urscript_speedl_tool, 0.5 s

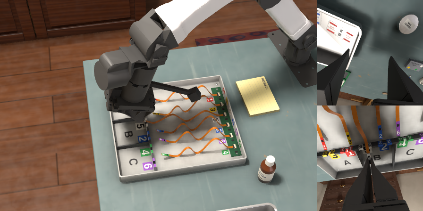R -37 971 686, -29 96 -5, 18 0 -98, 4. L 245 897 235, 2 100 2, 38 1 -92, 75. Camera 1014, 0 80 60, 100 0 0

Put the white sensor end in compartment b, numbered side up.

speedl(in_tool([-0.035, -0.010, 0.029, 0.02, 0.11, 0.03]), a=5) # right
rq_move(255) # right
speedl(in_tool([0.000, 0.000, 0.000, 0.00, 0.00, 0.00]), a=5) # left
rq_move(0) # left
